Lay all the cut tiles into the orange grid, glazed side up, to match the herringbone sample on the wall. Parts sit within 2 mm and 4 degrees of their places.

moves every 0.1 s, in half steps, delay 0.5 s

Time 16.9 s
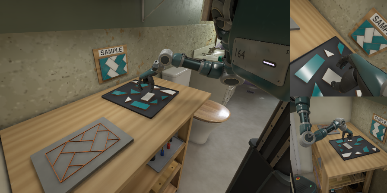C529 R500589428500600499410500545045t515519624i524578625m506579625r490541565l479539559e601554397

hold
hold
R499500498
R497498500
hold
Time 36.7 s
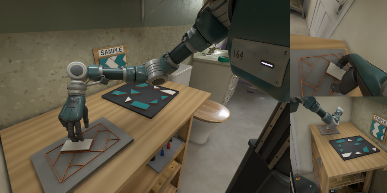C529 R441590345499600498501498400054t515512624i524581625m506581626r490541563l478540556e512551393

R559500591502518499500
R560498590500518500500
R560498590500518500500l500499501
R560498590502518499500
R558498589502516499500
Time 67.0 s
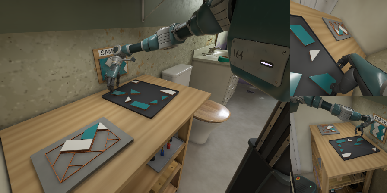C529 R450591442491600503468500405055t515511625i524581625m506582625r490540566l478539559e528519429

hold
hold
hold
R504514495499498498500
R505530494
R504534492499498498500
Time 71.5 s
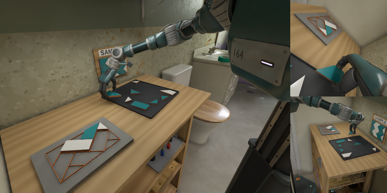C529 R446589417495600506438502421044t515516624i524575625m507575625r490541557l478541552e538515434

R482498383499530498500
R482500383499530498500
R482498383499530498500
R482500383499530496500
R482500383499530496500e438544436
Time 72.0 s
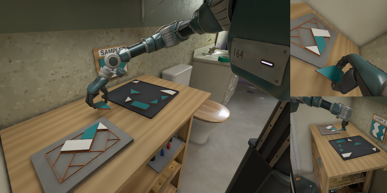C529 R441589387499600508421503439044t515516624i524575625m507575625r490542556l478542551e533516432

R480498384499530498500e437542427
R481498386500530500500e438540419
R484502387500528497500
R485506395500526497500
R487510409499522498500
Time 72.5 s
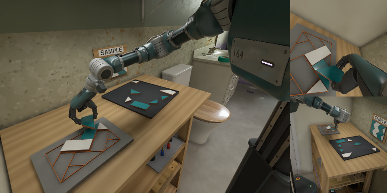C529 R436590358503600506408506462044t515516624i524575625m507575625r490542556l478542551e520527421

R491514431500518500500
R494518453500512500500
R498512477500506500500
R501504492
hold
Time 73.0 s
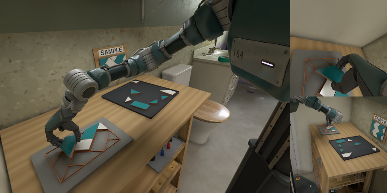C529 R431590329507600505401507486044t515516624i524575625m507575625r490542556l478542551e504538399

hold
hold
hold
R502500499
R500500500
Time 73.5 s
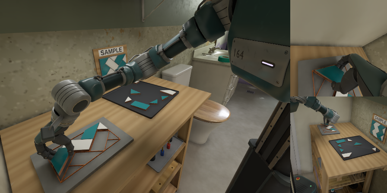C529 R429593321507600504400508494044t515516624i524575625m507575625r490542556l478542551e500542389

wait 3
R502502499498502501500
R499506498496502501500
R497508500496502501500
R497508500
R500510497498500501500i500494499m499493498r500501500
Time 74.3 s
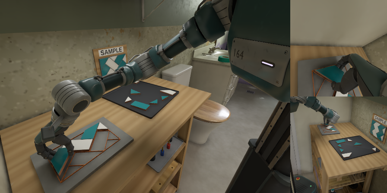C529 R429593321507600504400507494044t515516624i524575625m507575625r490542556l478542551e500542389

R502512496
R503510498
R502506499
R502504499
R498504501
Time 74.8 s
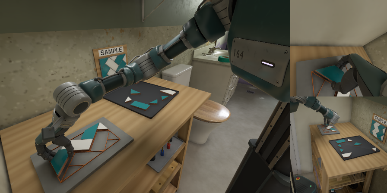C529 R428595321507600501400507495044t515516624i524575625m507575625r490542556l478542551e501543389

R498502501505500504500
R503502498511500512500
R507502495514500517500e499502496
R505500497511500512500
hold
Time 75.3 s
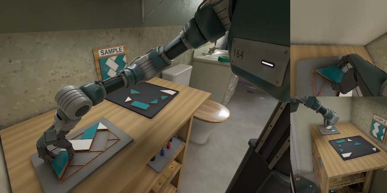C529 R428598321507600501400507494044t515516624i524575625m506575625r490543556l478542551e502544388

hold
hold
hold
hold
hold
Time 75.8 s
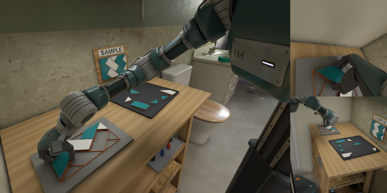C529 R428598321498600509400498495044t515515624i524575625m506575625r490543556l478542551e502544388

hold
Rt501508499i500497499m500497499
R503498500t500501500i500499500m500499500
Rt500499500i500501500m500501500
R502498499t500499500i500502500m500501500
R502496499t500498500i500502500m500502500
R500494497t500498500i500503500m500503500
R502488496t500497500i500503500m500503500
R502484496t500499500i500504500m500503500r500499504l501498502
R502474496m500502500l500499502
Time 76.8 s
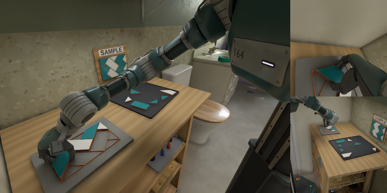C529 R428598321498600509400498495046t515514624i524575625m506576625r490543556l478542551e502544388

R503466498500502500500t500501500m500502500r500498507l500499504
R508470514500506500500r500500504l500499503
R514478537500510500500r500501503l501498505
R523486564500516500500i499500500r500500502l501499504
R530490584498520501500r500500502l501499504e534490562
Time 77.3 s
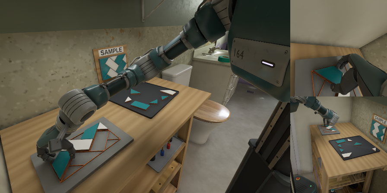C529 R428596321498600509400498495053t515511624i524580625m506579625r490543556l478542551e501543388

R532494597497522500500e541486569
R532496602499524498500r500499501e547486567
R533498604500526500500r500499501e549484563
R533500604500526500500e551480562
R533498604500526500500r500499501e552476561
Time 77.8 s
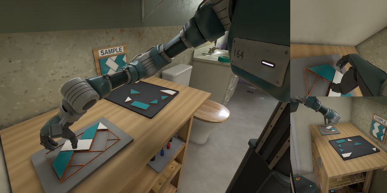C529 R431590329498600509400498502054t515512624i524581625m506581625r490542563l478539557e503542394

R533498604499526498500
R532500602498526501500
R532500602498524501500
R533498604500524500500
R533496604500526500500
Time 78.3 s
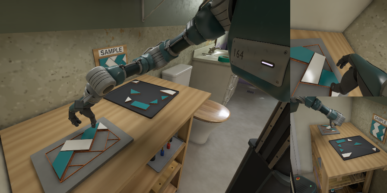C529 R439589355500600507403498523054t515512624i523581625m506581625r490541565l479539559e516538411

R533498604498526501500e549452542
R533498604498526501500
R533498604500526500500
R533498604500526500500
R535498602500524500500
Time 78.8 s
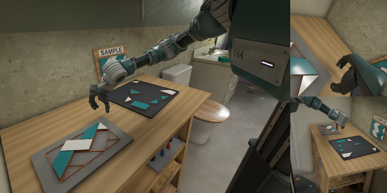C529 R447589383501600506411499545054t515512624i523581625m506581625r490540566l479539560e530530425

R533496604498524501500
R533498604498526501500
R533498604498526501500
R533498604501526502500
R535498602501526502500
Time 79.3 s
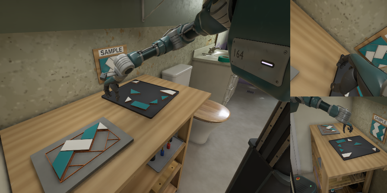C529 R455590410502600504424499564054t515512624i523581625m506581625r490540566l479539560e543518434

R535498602498526501500
R533496604498524501500
R533496604501524502500
R535498602501526502500
R535498602500526503500
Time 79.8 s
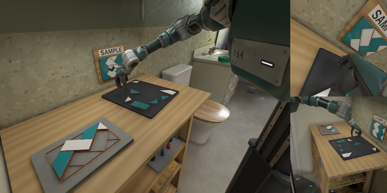C529 R464589438502600502440500580054t515512624i523581625m506581625r490540566l479539560e551507439

R534498601500526503500
R533502592501522502500
R528510578500520500500
R521516558500516500500
R513520540501510502500
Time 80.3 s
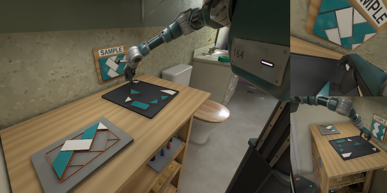C529 R472590465501600501460500592054t515512624i523581625m506581625r490540566l479539560e555501440

R508514519
R506504505502502499500
hold
hold
R502498496
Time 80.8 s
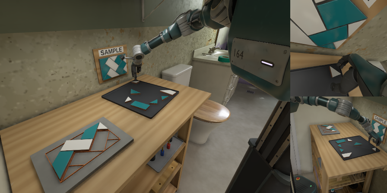C529 R479592488500600499478501598054t515512624i523581625m506581625r490540566l479539560e554503439

hold
R502504496t500505500i500495500m500495500
R502512499
R502518499t500505500i500495500m500495500
R502520499501498502500t500504500i500496500m500496500
R502522499t500504500i500499500m500498500r500500499e488514496
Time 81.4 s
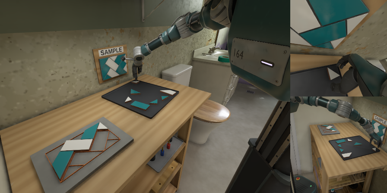C529 R480594491500600500480500598054t515512624i523581625m506581625r490540566l479539560e554505439

R502522499t500501500i500499500r500501500
R500518497t500501500i500499500m500499500r500501500
R502514496t500506499i500496500m500497499r500500499l500500499
Rt500502500i501500500m500499500r500499500l500501500
Rt500499500m500501500l500501500
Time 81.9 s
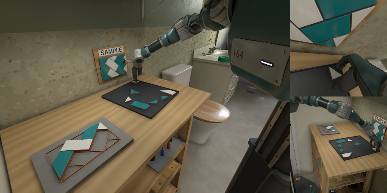C529 R479598491500600500480500598042t515518624i523575625m506575625r490540566l479539560e553507439

R503498498i500502500r500500501l500500501
hold
hold
hold
hold
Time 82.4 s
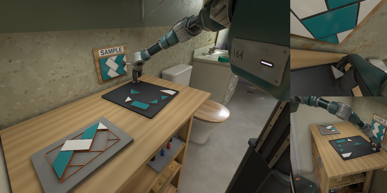C529 R479602491500600500480500598036t515522624i524573625m506573625r490540565l479539559e551510438

R502496496
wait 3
Rt500503500i500498500m500498500
R502500496t500505500i500496500m500496500
Ri500496500m500496500
Rt500504500i500496500m500496500
R502498499t500504500i500496500m500496500
Rt500499500i500496500m500496500
Rt500501500i500501500m501500500
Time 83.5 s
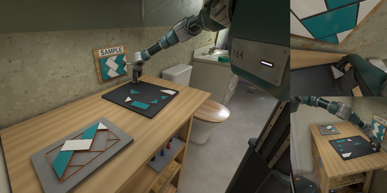C529 R479602491500600500480500598038t515520624i524574625m506574625r490540566l478539560e551510438

Rt500506499i500499500m500499500r500500499l501500499
Rt501512497i500498499m500498499r500500497l501500497
Rt501512497i499495499m499496498
R503492498t501511498i499494499m500494498r500500497
R503484498i499493499m500493498r500500497l501500497
R503472498
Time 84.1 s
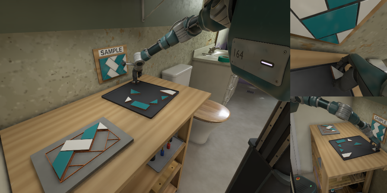C529 R479602491500600500480500598031t515523625i524569625m507569625r490540566l478539560e551510438

R500466493r500500497
R494458477500498500500i500495499r500500497l500500498
R487454458499494498500
R480460433497492500500m499495499r500501497l500500498
R474470413497490500500
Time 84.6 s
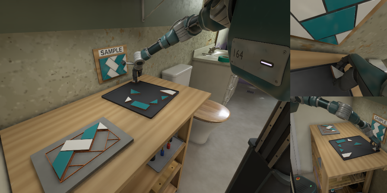C529 R479600491500600500480500598028t515525624i523569625m507569625r490540562l479539556e551509438

R469484400496488498500
R465492395496486498500t501512497r499501499l500501499
R465498395496486498500
R465500395496488498500
R465500395496488498500r500501499l500501499
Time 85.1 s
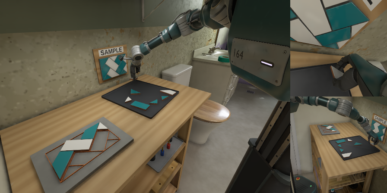C529 R476591481500600499476501597028t515525624i524568625m506569625r490540558l479539553e554502440

R465500395496486498500
R467500394496486498500
R467500394496488498500
R465500395496488498500
R464500393496486498500e456540479
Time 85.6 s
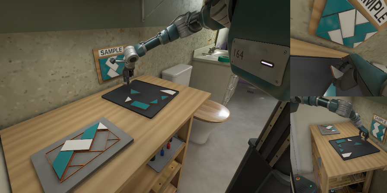C529 R467589454502600497465504593028t515525624i524568625m506569626r490541557l479540552e552505439

R466498392496486498500
R467498394496486498500
R467500394497488495500
R465500395498488497500
R465500395498486497500
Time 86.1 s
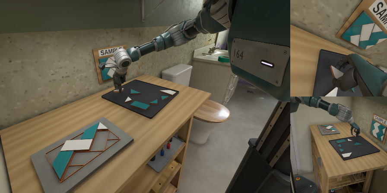C529 R458589427505600494454507589028t515525624i524568625m506569626r490542556l478541551e545515436

R467500396496486498500e445532456
R467500394496488498500e441528451
R467498394498488497500e441528446
R467500394498486497500e440528442
R465500395498486497500e442524438
